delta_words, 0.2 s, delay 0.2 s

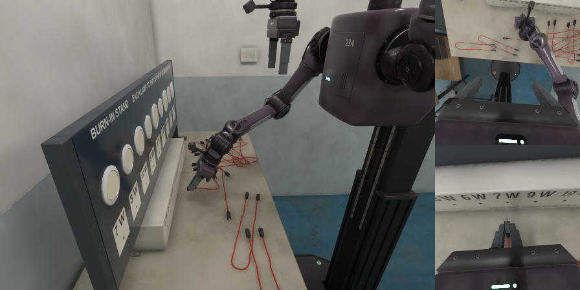R -100 538 752, -54 84 -6, -9 1 100, 12. L 165 89 686, 0 100 0, -3 0 100, 110. Base. Camera 596, 0 43 90, 100 1 0

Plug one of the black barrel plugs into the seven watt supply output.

R left 12 away 1 cw 3 close 12 L right 0 tipaway 0 B500500500
